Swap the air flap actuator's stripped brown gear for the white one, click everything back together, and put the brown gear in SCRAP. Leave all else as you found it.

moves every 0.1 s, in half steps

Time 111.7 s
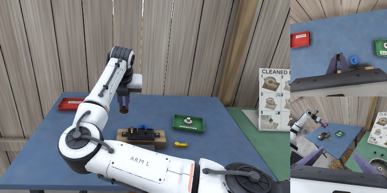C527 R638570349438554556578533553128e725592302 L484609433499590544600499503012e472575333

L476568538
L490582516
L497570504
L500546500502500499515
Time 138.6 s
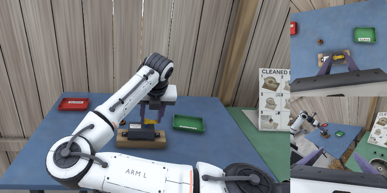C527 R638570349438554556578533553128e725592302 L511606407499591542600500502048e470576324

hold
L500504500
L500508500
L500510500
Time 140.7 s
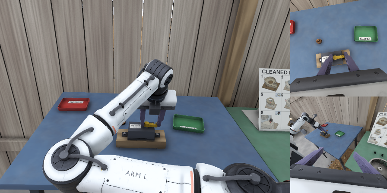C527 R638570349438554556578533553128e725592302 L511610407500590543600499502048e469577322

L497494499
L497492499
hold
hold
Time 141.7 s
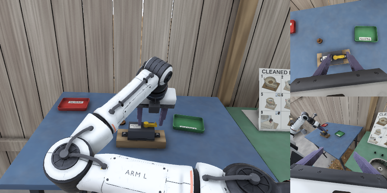C527 R638570349438554556578533553128e725592302 L511609407500591542600499502064e470576322

hold
L500490500
L498472501
L491468509501496502500
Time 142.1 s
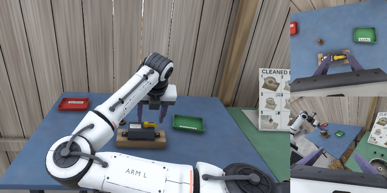C527 R638570349438554556578533553128e725592302 L511605407499591542600500503064e470576324

L479478521503492501500
L463488538507488501463
L445496556510484502500
L435498568513480503500
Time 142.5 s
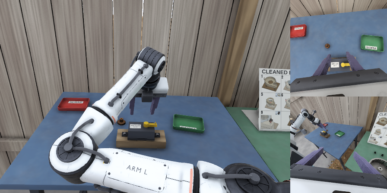C527 R638570349438554556578533553128e725592302 L501603417494588547599500513061e471576327

L429500573513476503500
L428504571513476503500
L432512567513478503500
L444530554511482504500
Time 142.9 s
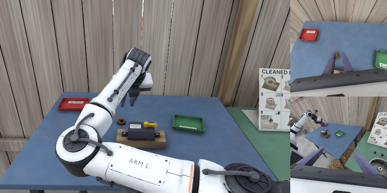C527 R638570349438554556578533553128e725592302 L486605432484584552596500530027e472575331

L459556538508486503500
L476568523505492502500
L489562510
L497544504503500501500
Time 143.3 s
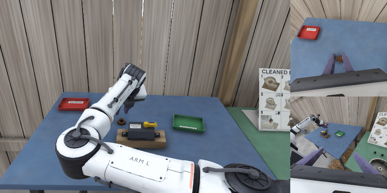C527 R638570349438554556578533553128e725592302 L482618436480582553594500534027e472575330

L500520500
hold
hold
hold
L501516502
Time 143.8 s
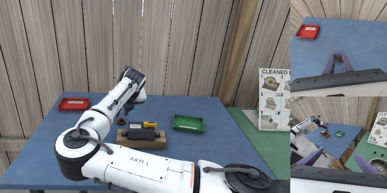C527 R638570349438554556578533553128e725592302 L482620436480582554594500534027e471575329

Re500502500 L501532502500500500493e499508498
L500530500
L500516500
L499508498
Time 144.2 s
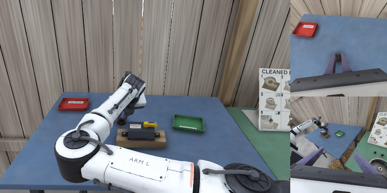C527 R638570349438554556578533553128e725592302 L482625436480582554594500534020e471576329

hold
L500502500
L500500500500500500480
hold
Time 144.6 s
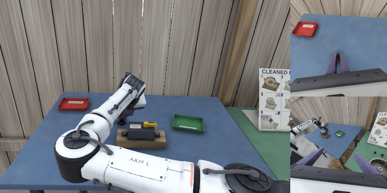C527 R638570349438554556578533553128e725592302 L482625436480582554594500534012e471576329

L500500500
hold
L500496500
L500472500
L498446501
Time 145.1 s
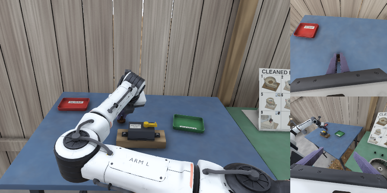C527 R638570349438554556578533553128e725592302 L481621436480582554594500534012e471576329

L488434508500498500500
L474438515503494501500
L452462526505492502500
L431482536506490504500
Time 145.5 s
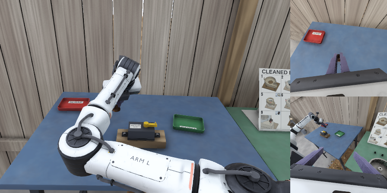C527 R638570349438554556578533553128e725592302 L474611440478581555592500538012e472575332

L416494546507486505500
L405498551510484506500
L401498553512484505500
L399498552511484508500
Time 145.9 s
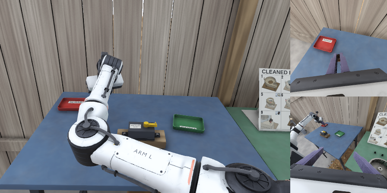C527 R638570349438554556578533553128e725592302 L453610451469576556587500549012e475575339

L399498554511484508500
L403498552510484506500
L413502545510486506500
L427508538510488506500e536494551
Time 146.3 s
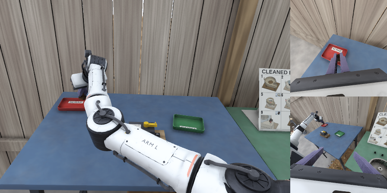C527 R638570349438554556578533553128e725592302 L433611461460572557582500558012e482575351

L451524526e529496537
L471534514504496503500
L487526506
L496510502
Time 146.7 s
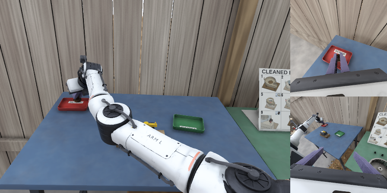C527 R638570350438554556578533553128e725592302 L428616464457570558580500560012e486576356

hold
hold
L500518500
L500536500501498502500
L498538501
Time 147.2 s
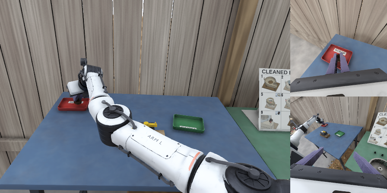C527 R638570349438554556578533553128e725592302 L428620464456569557580500560012e485577356

L500528500500500500515
L502514499
hold
hold
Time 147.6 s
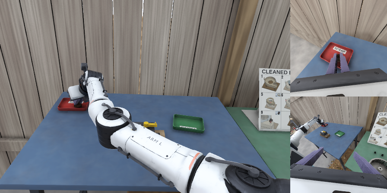C527 R638570349438554556578533553128e725592302 L427623464456569558580500560012e485578356

hold
hold
hold
hold
L500472500
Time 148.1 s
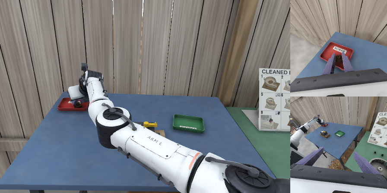C527 R638570349438554556578533553128e725592302 L428624464456569557580500560027e485578356

L502444499
L510428488
L517428476500500500540
L528432457500500500540
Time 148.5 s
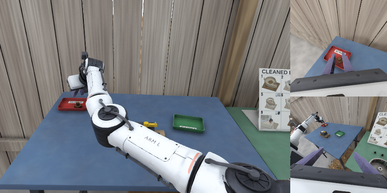C527 R638570350438554556578533553128e725592302 L430610462457569558580500560027e483575353

L540438445500500500540
L537448448500500500540
L530462461500500500540
L517480480499500498525
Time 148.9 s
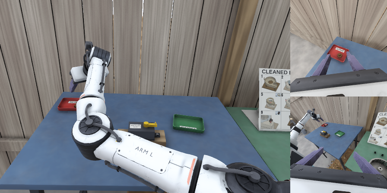C527 R638570349438554556578533553128e725592302 L437599452456569558580500560067e476574341

L505496493
hold
hold
hold
